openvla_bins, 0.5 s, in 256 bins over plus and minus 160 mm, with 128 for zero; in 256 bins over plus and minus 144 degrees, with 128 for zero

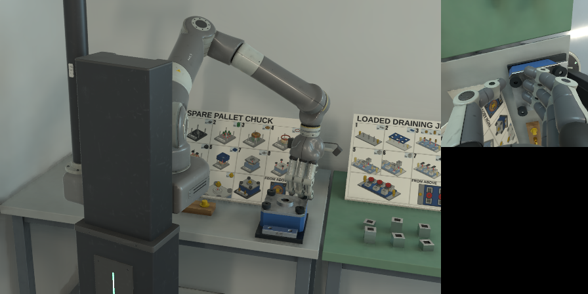R 260 127 1783, -4 95 31, -47 25 -85, 34, tips 0 -29 176, 30 27 178, 0 28 178, -30 28 178. Base. Camera 1575, 3 -94 -34

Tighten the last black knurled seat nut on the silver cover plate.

126 128 127 130 77 110 57 128 128 128 128 128 128 128 128 128 128 128 128 128 128 128
